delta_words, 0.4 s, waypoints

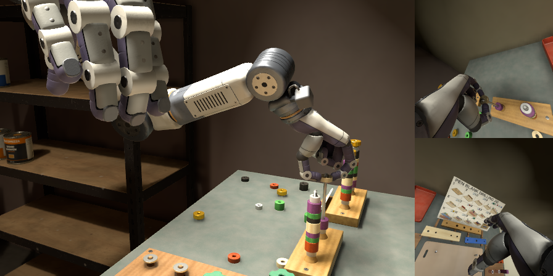R -74 32 257, 0 100 0, 69 0 -72, 96, tips 15 -12 123, 21 106 124, 4 106 125, -13 107 122, -28 104 102. L 212 258 666, 0 100 -1, -99 0 -17, 8, tips 18 -30 106, 18 -63 108, 7 -45 63, -10 -42 56, -22 -42 51. Camera 387, 0 25 97, 100 0 0

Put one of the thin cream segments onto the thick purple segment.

R right 0 L right 1 down 41 near 3 tipnear 15 tipright 3 close 8t500498499i500505498m500501500r500500500l500500500
